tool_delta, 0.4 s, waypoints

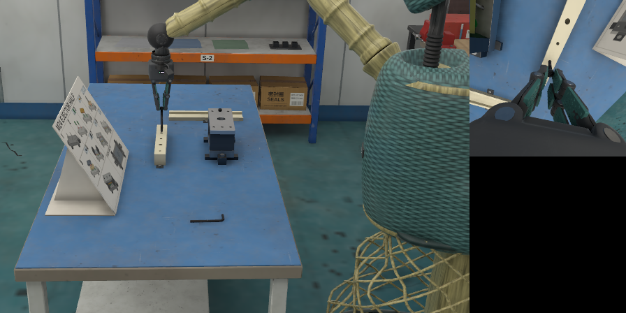R -222 780 2119, 0 100 0, -98 0 -18, 12. Base. Camera 922, 1 42 91, 100 -3 0

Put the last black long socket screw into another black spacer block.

R515478461500501439488 B500500499
